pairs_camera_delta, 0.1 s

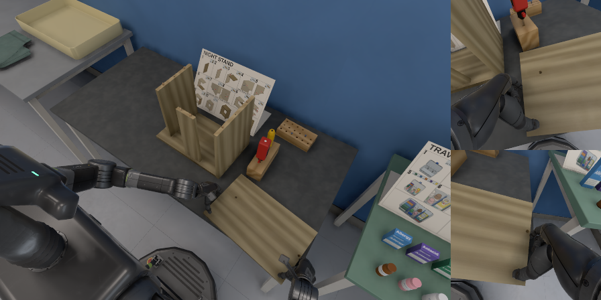R 239 435 949, -30 37 88, 81 -38 44, 57, tips 15 -1 124, 11 99 124, 6 43 74, -10 40 66, -21 39 60. L -43 223 1094, 22 76 61, -47 63 -61, 56, tips 15 1 124, 11 -97 124, 6 -43 74, -10 -40 66, -22 -39 60. Base. Camera 1050, 0 -56 -83

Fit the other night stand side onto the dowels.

R: position x=-10 y=-7 z=+5 rotation rx=+0.5 ry=-1.1 rz=-0.4 grip=-13 thumb thumb_x=+0 thumb_y=+0 thumb_z=+0 index index_x=+6 index_y=-6 index_z=+2 middle middle_x=+0 middle_y=+0 middle_z=+0 little little_x=+0 little_y=+0 little_z=+0 | L: position x=+10 y=+10 z=-6 rotation rx=-0.8 ry=+1.2 rz=+0.7 grip=-1 thumb thumb_x=+0 thumb_y=+0 thumb_z=+0 index index_x=+6 index_y=+3 index_z=+1 middle middle_x=+0 middle_y=+0 middle_z=+0 ring ring_x=+0 ring_y=+0 ring_z=+0 little little_x=+0 little_y=+0 little_z=+0 | base forward=+0 left=+0 turn_left=+0.0
